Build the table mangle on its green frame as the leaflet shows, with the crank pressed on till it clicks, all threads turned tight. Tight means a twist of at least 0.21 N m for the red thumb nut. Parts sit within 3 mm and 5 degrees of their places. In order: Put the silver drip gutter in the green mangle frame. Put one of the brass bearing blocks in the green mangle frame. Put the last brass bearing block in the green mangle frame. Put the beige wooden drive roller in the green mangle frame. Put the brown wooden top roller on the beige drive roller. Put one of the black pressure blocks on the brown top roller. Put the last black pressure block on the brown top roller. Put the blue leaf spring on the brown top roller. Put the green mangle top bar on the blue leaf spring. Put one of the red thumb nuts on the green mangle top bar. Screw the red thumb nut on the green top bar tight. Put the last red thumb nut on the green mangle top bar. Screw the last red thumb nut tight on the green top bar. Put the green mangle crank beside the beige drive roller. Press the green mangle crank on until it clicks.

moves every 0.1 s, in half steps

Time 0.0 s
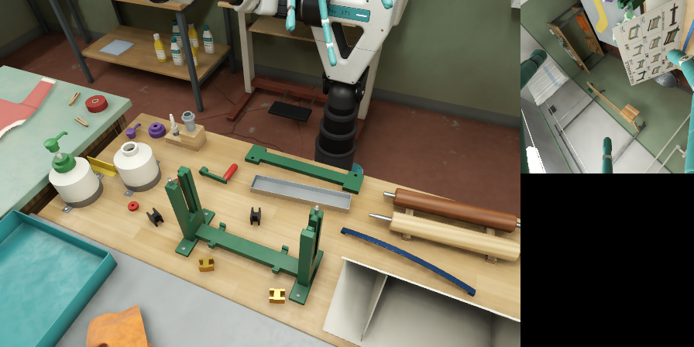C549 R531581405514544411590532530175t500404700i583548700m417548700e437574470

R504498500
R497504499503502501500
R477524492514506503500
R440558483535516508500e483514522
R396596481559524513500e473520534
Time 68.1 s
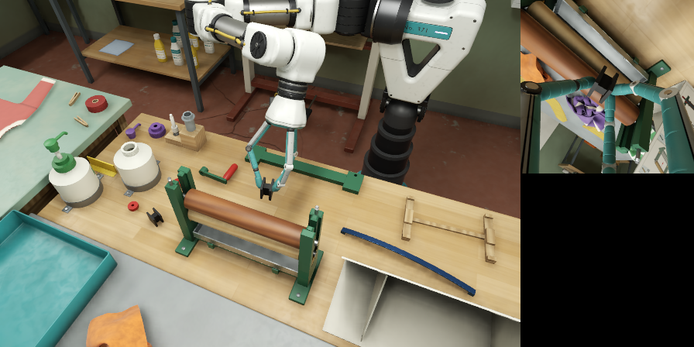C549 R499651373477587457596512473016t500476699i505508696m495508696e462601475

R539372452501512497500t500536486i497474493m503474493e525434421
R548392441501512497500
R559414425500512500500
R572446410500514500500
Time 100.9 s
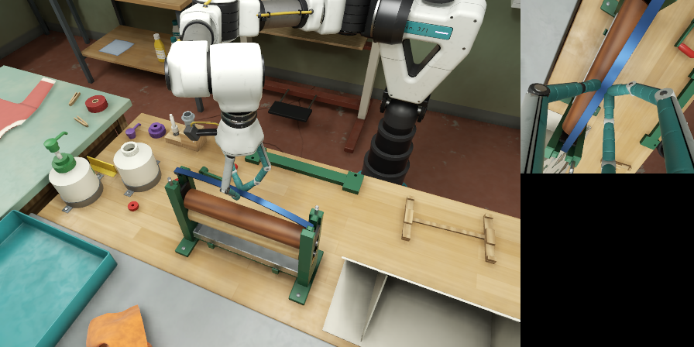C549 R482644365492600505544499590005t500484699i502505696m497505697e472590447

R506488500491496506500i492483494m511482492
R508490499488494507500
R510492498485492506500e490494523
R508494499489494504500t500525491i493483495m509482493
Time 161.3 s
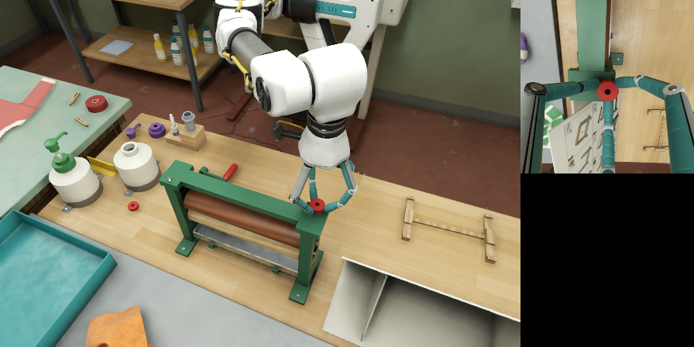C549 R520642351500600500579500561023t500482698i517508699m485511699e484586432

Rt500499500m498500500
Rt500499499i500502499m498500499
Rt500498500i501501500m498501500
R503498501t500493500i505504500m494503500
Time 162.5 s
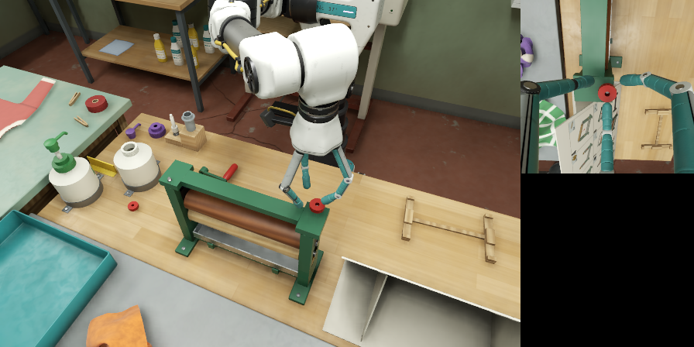C549 R515636353500600500578500562041t500473699i524513699m476513699e482583434

R393486546500492500500t500499500
R381494553500490500500
R377500554500490500500
R375500555502490499500
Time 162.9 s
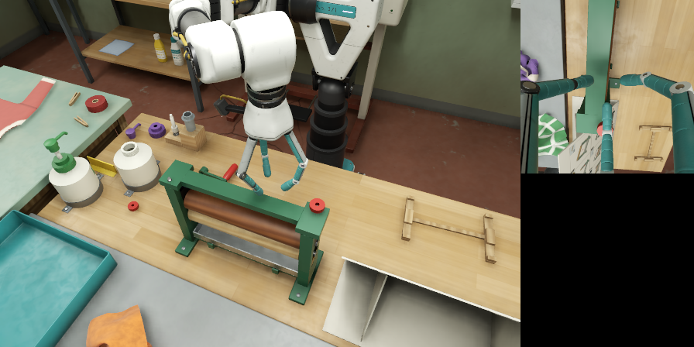C549 R495635361500600499575501566042t500472699i524513699m476513699e462582441

R375500555502490499500
R375500555503490501500
R375502555501490502500e415502563
R377502554501490502500
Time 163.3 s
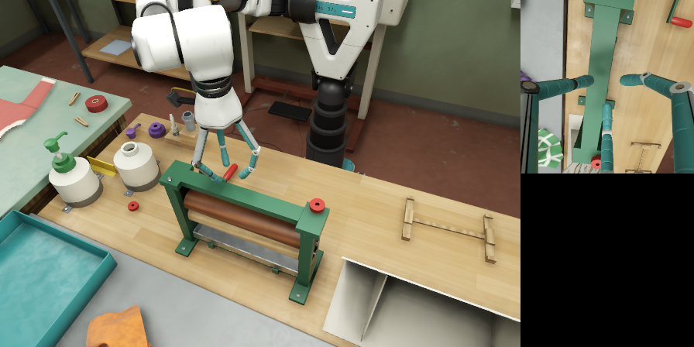C549 R474635370500600499571500570042t500472699i524513699m476513699e446584451

R377500554500490500500
R377500554502490499500
R375498555503490501500
R375500555501490502500
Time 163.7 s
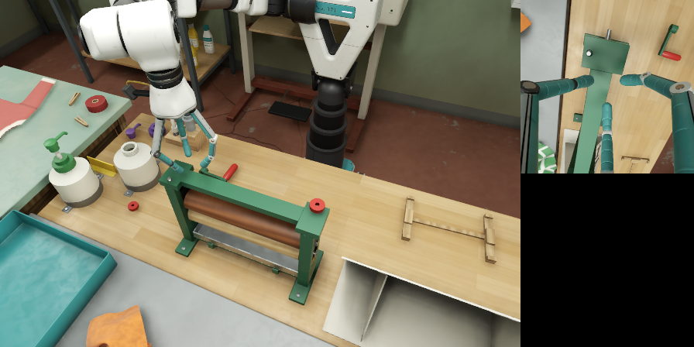C549 R453636379500600500567500574042t500472699i524513699m476513699e434584463

R376502552501490502500
R377506554500488500500
R382520550500488500500
R394542547500490500500
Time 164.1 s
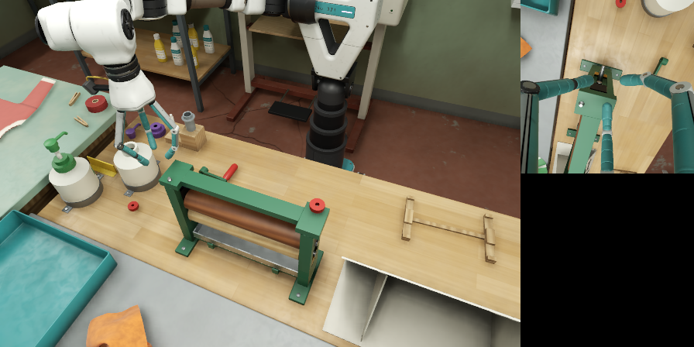C549 R435637386501600500562500578042t500472699i524513699m476513699e426586473

R408568540501490502500
R423592534501490502500
R432608530501490502500
R438616528501490502500
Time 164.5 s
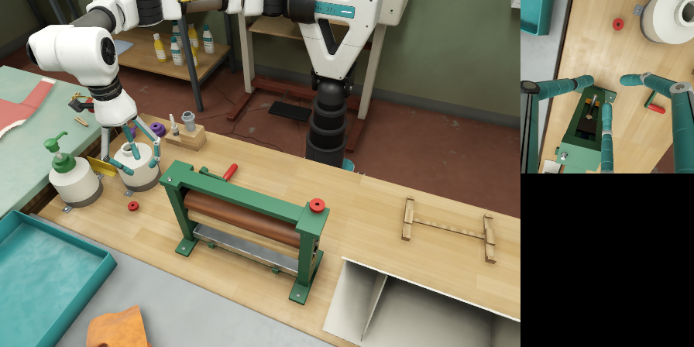C549 R419653393500600500557500582042t500472699i524513699m476513699e420594481

R440618528501490502500
R442616527500490500500
R442616527498490501500
R440616528498490501500e487550522
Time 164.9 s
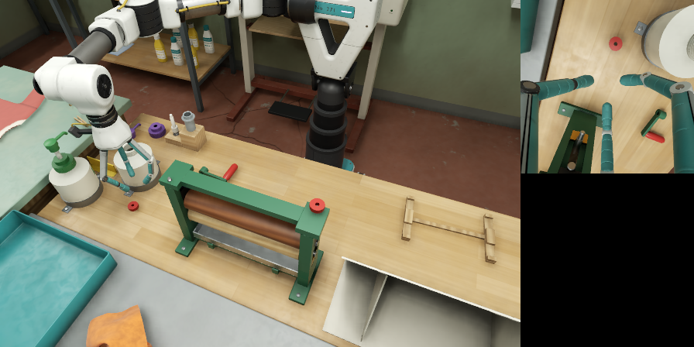C549 R408673397500600500552500585042t500472699i524513699m476513699e417603486

R442616527498490501500e491548521
R444612526500490500500
R451598523500492500500
R462576519501494502500
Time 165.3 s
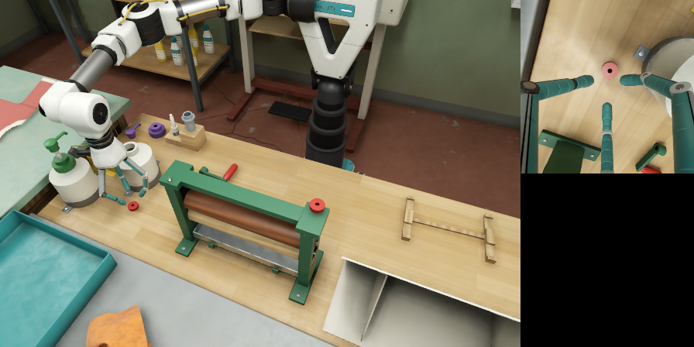C549 R399691401501600500548499588042t500472699i524513699m476513699e415610489

R477548513499496503500
hold
hold
hold
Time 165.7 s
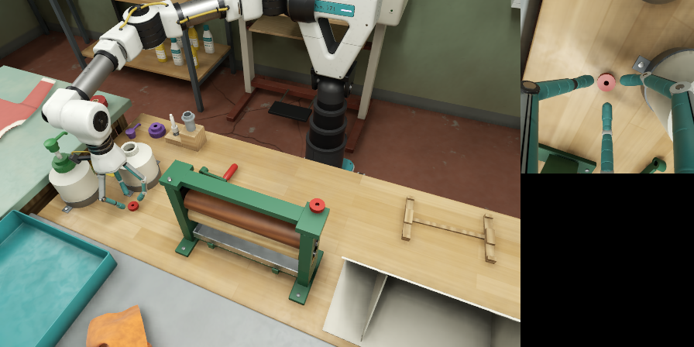C549 R396696402500600500547500588042t500472699i524513699m476513699e415613490

hold
hold
hold
R502496499
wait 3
R503506501
